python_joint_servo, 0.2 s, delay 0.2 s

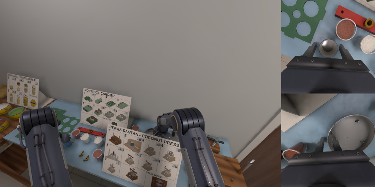R joints -23 70 -23 75 3 42 -133, 557 -84 20, 0 0 -100, 58 81 0, 28. L joints 26 52 -35 79 53 32 -78, 486 574 37, 36 5 -93, 14 -99 0, 78. Torso joints 574. Base. Camera 61 10 803, 80 8 -59, 10 -100 0
right.servo_j([-0.401, 1.217, -0.401, 1.312, 0.053, 0.728, -2.321])
right.gripper.move(0.028)
left.servo_j([0.454, 0.905, -0.616, 1.372, 0.918, 0.560, -1.360])
left.gripper.move(0.078)
torso.move(0.574)
base.move(0.000, 0.000, 0.000)

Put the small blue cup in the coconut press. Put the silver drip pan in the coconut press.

right.servo_j([-0.401, 1.217, -0.402, 1.311, 0.053, 0.730, -2.320])
right.gripper.move(0.003)
left.servo_j([0.454, 0.906, -0.617, 1.370, 0.916, 0.562, -1.358])
left.gripper.move(0.050)
